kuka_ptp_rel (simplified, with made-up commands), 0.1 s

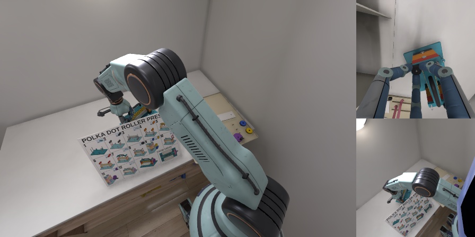R joints -23 45 74 -3 54 46, 548 242 119, 0 0 -100, 93 -36 0, 19, tips 0 -16 147, 17 7 147, -14 9 147. Torso joints 290. Base. Head -26 54. Camera 37 178 732, 52 -25 -81, -44 -90 0

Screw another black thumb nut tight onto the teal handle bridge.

PTP_REL {A1 0.01, A2 -0.04, A3 0.08, A4 0.03, A5 -0.08, A6 12.32}
GRIP(0.6)
SET_thumb({thumb_x 0.0, thumb_y 7.8, thumb_z -5.1})
SET_index({index_x -9.6, index_y -5.0, index_z -7.9})
SET_middle({middle_x 9.0, middle_y -5.2, middle_z -7.5})
